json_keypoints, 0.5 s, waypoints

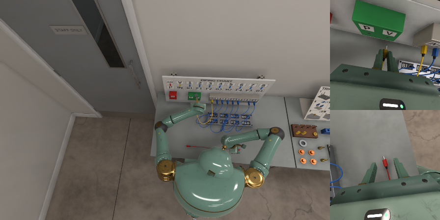R 302 -264 52, -2 -55 -83, -100 4 0, 48. L 603 57 157, 55 -1 -84, -1 -100 0, 13. Base. Camera -44 139 1520, 39 11 -91, 9 -99 -8
{"right": {"points": [304.6, -197.6, 152.2, 335.8, -265.1, 52.0, 267.4, -262.3, 52.2]}, "left": {"points": [536.8, 58.2, 257.7, 602.6, 40.6, 157.4, 602.9, 73.7, 157.4]}, "base": [0.0, 0.0, 0.000]}

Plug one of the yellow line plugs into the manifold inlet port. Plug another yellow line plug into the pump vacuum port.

{"right": {"points": [304.3, -197.2, 152.7, 335.7, -264.6, 52.5, 267.3, -262.0, 52.6]}, "left": {"points": [539.9, 59.3, 260.1, 604.9, 49.2, 159.3, 604.9, 69.5, 159.3]}, "base": [0.2, 0.4, 0.000]}
